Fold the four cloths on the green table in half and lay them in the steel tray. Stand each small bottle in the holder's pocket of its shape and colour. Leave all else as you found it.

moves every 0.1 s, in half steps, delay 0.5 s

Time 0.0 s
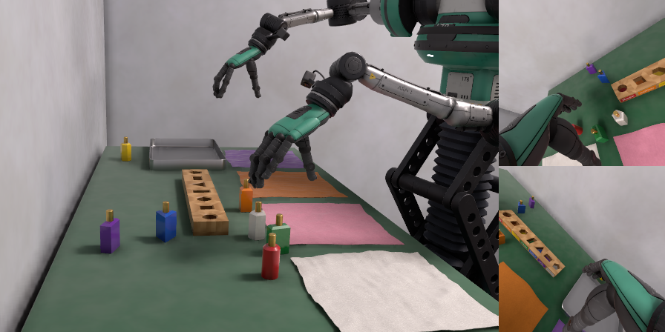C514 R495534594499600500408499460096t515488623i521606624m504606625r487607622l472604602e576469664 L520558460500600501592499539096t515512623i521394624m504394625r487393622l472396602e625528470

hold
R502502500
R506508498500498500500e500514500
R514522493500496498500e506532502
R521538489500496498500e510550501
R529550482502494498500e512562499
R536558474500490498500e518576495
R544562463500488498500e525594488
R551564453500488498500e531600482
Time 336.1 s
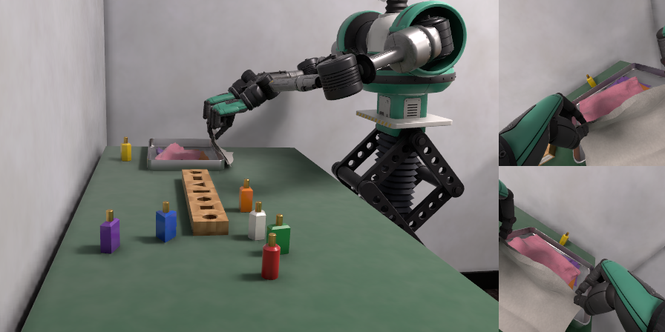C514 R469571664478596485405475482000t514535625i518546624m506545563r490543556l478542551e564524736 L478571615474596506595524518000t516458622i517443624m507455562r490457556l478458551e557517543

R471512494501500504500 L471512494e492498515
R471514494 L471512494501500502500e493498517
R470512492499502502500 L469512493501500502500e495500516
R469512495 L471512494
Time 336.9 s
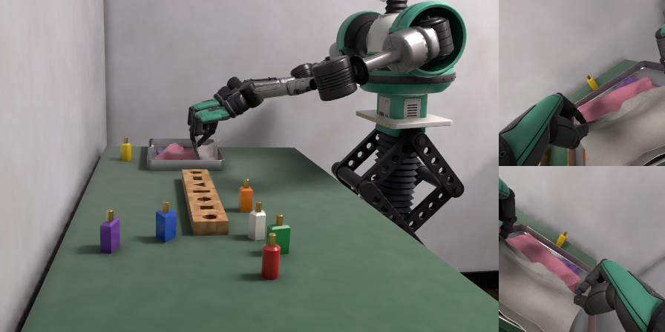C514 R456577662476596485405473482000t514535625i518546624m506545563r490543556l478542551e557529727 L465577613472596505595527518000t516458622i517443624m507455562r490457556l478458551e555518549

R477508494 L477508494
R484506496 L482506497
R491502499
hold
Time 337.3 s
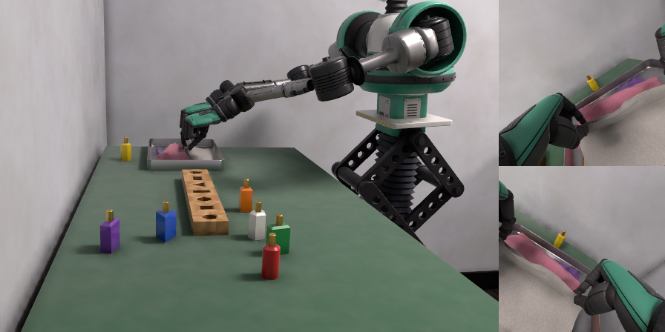C514 R449580661475596484405473482000t514535625i518546624m506545563r490543556l478542551e554531722 L459580612472596505595527518000t516458622i517443624m507455562r490457556l478458551e554519554

hold
hold
R496502499 L496502499
R491504499 L491506499
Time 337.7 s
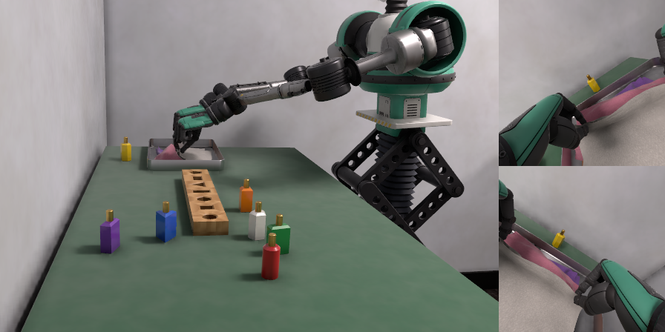C514 R444582660475596484405473483000t514535625i518546624m506545563r490543556l478542551e550532717 L453582611472596505595527518000t516458622i517443624m507455562r490457556l478458551e553519558

R491506499 L491506499
R491504499 L493504498
hold
hold
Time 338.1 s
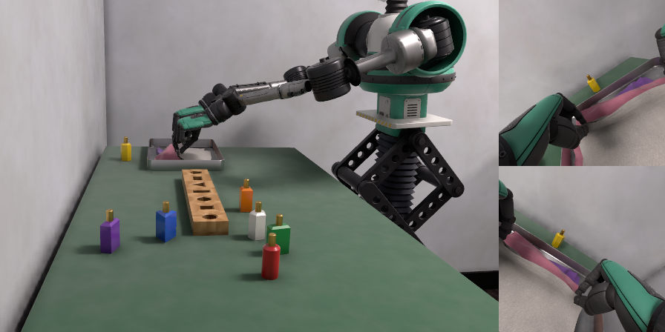C514 R444582659475596484405473483000t514535625i518546624m506545563r490543556l478542551e550532717 L453582610471596505595527518000t516458622i517443624m507455562r490457556l478458551e553519558

L500498500
hold
hold
hold
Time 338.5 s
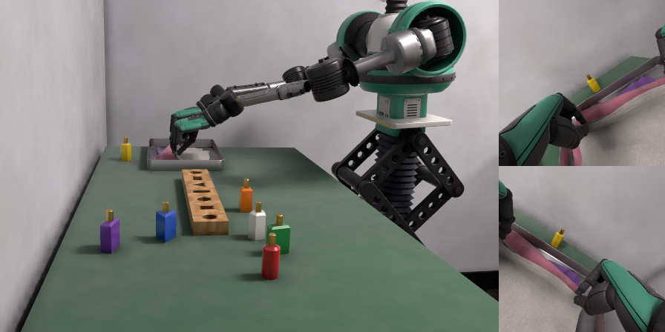C514 R442583659475596484405473483000t514535625i518546624m506545563r490543556l478542551e549532715 L451583610472596505595527518000t516458622i517443624m507455562r490457556l478458551e552520560

L500500500
Rt506536483i506473483m500500501r500500501l500500501 Lt503475487i505526486m500500502r500500501l500501501
Rt503516493i501494495m500499505r500500503 Lt501493497i502510496m500500504r500501503
Rt501496499i498516501m500500508r500498508l501497505 Lt500511502i499494501m500500507r500503509l501502505
Rt502491500i498521502m500501507r500498505l501498504 Lt499516502i498489501m500501509r500502506l501502507
Rt503488500i498522501m500501504r500499503 Lt499518502i498487502
Rt501492501i499511501m500500502r500500502l500500502 Lt500510501i499493501m499501504r500500502l500500504
Rt500497500i500502500 Lt500503500r500500502
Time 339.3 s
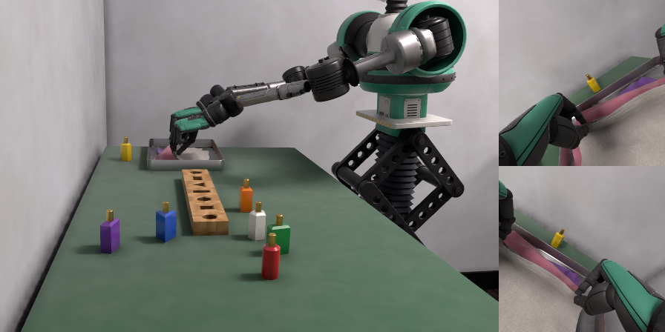C514 R442583659475596484405473483000t514535625i517546624m506545563r490542556l478542551e549532715 L451583610471596505595527518000t516458622i516443624m507455563r490457556l478459551e552520561

Ri500498500m500500501r500500502l500500502 Lt500499500i500501500m500500501r500500502
Rt500501500m500500501r500500502 Lm500500501r500500502
Rl500500502
Rm500499501
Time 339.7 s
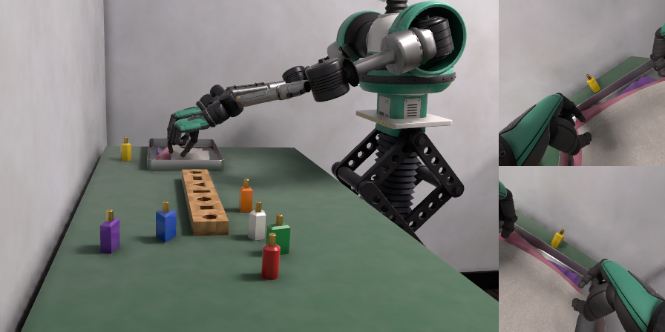C514 R442583659475596484405473483015t516527624i515568625m507545571r490541562l478540556e549532715 L451583610471596505595527518015t515474624i515433625m507456573r490460563l478461558e552520561

hold
Rm500499501l501500501
hold
R500492500 L500490500
R500480500 L500480500
R502466499 L503466497
R502458501500498500500 L508458493e498478471
R502458499501498502500 L517456486498502501500
R503462497502496501500 L524462482498504499500
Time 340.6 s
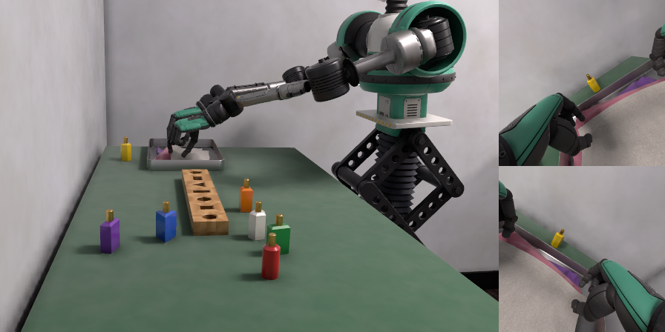C514 R442583659475596484405473483015t516526624i515567625m507544574r490541566l479539559e549532715 L451583610471596505595527518015t515474624i515433625m506457574r490460566l478461560e552520561

R503466497502496501500e495482512 L530466476498504499500
R504470499503494503500 L534472473498504499500
R505474496503494503500 L537474470498506499500
R505474496502494501500 L537472470497506497500
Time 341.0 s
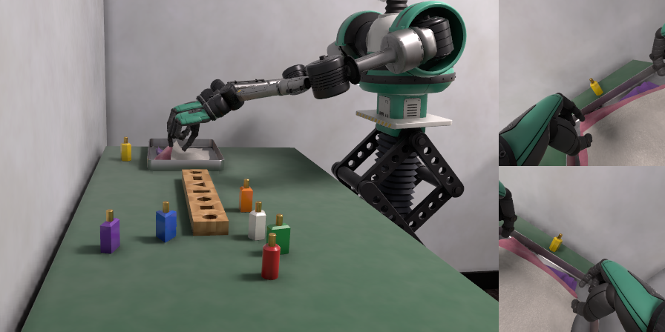C514 R442577659475596484406472482014t516526624i515567625m507544574r490541566l479539560e549530717 L452577610471596505594527518015t515474624i515433625m506457574r490460566l478461560e552517557

R505472496502496501500 L537472470
R505474496502496501500 L537474470497504497500e521478454
R505474496503494503500 L537474472497506497500e523478453
R503472497503494503500 L537472472498506499500e524480455
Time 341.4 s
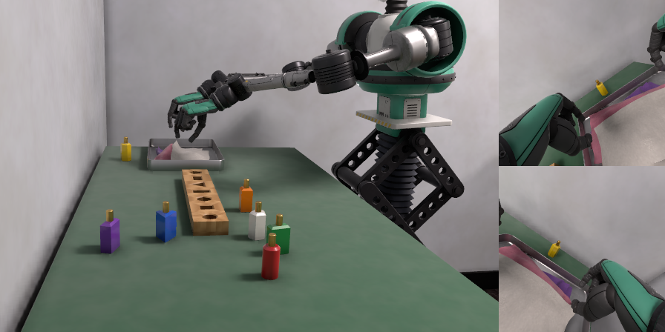C514 R442570659474595485407471479014t516526624i515567625m507544574r490541566l479539560e548527719 L458570605472596504595528515015t515474624i515433625m506457574r490460566l478461560e554514546

R505474496502496501500 L539476469498506499500
R505472496501496502500 L537474470497506497500
R503478497501496502500 L530476476
R501482498502496501500 L524482482499502498500
